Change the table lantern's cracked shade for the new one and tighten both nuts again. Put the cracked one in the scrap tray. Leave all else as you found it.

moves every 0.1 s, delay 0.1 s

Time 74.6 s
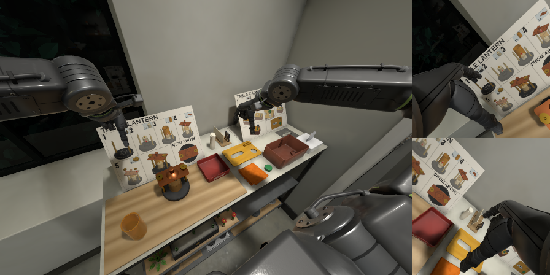C540 R535573357500600500451500587061t513489603i513589604m506537563r492534556l482533550e606523291 L438564333500600500549500413080t513511603i520411604m505410605r491466555l482467550e405510250

Re511545515
Re511561520
Re506564522
Re501556520
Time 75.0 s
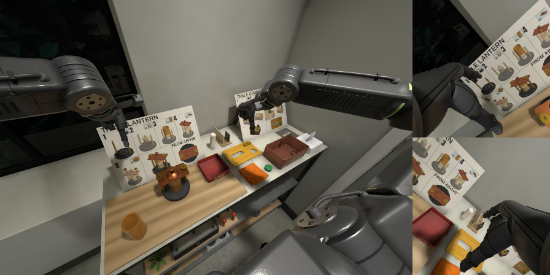C540 R535573357500600500451500587061t513489603i513589604m506537563r492534556l482533550e609534294 L438564333500600500549500413080t513511603i520411604m505410605r491466555l482467550e406510250

Re499541515
Re497526511
Re497516508
Re498511506
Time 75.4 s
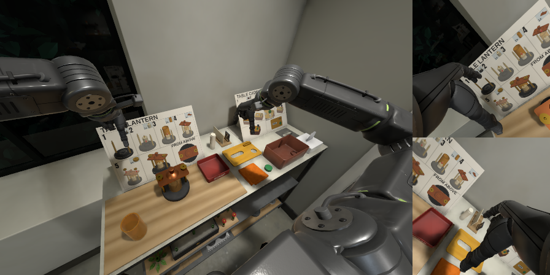C540 R535573357499600500452500587061t513489603i513589604m506537563r492534556l482533550e609548299 L438564333500600500549500413080t513511603i520411604m505410605r491466555l482467550e405510250

hold
Re499506504
hold
hold
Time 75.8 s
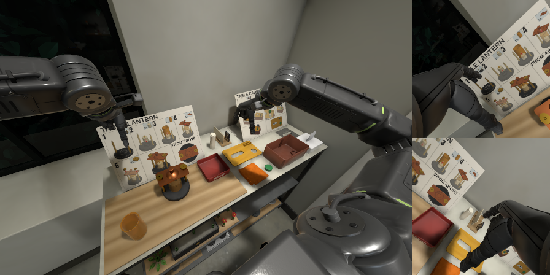C540 R535572357500600500451500587061t513489603i513589604m506537563r492534556l482533550e608550300 L438564333500600500549500413080t513511603i520411604m505410605r491466555l482467550e405510250

Re500501502
Re500501502
Re500501502
Re500502502
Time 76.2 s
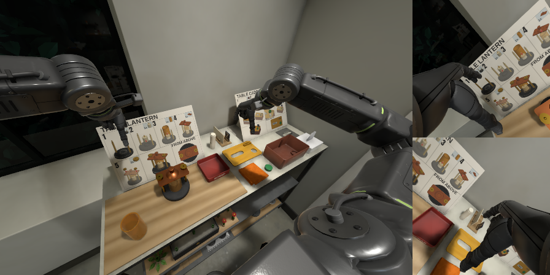C540 R535572357500600500451500587061t513489603i513589604m506537563r492534556l482533550e608550300 L438564333500600500549500413080t513511603i520411604m505410605r491466555l482467550e405510250

Re500502502
R495501497500503500500t500505501i500496501 L497502494500502500500
R484505494500509500500t500510501i500490501e491503513 L490507487500507500500e497502497
R474510491500514500500t500512501i500488501e486499520 L485512479500512500500e476508480
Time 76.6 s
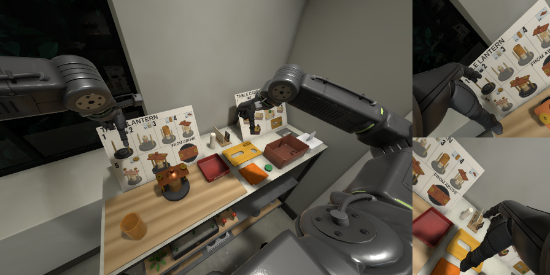C540 R534573357500600500452500588059t513491604i513588604m506537563r492534556l482533550e608551300 L438564333500600500548500412080t513511603i520411604m505410605r491466555l482467550e405510250

R467512489500518500500t500513500i500487500e481489524 L481514475500514500500e481508484
R462513488501520499500t500512500i500487500e477476526 L481515474501514499500e470516474
R462513488501522498500t500512500i500487500e474463527 L481514475500514499500
R463513488501524498500t500507500i500494500e467450527 L481515475500515499500
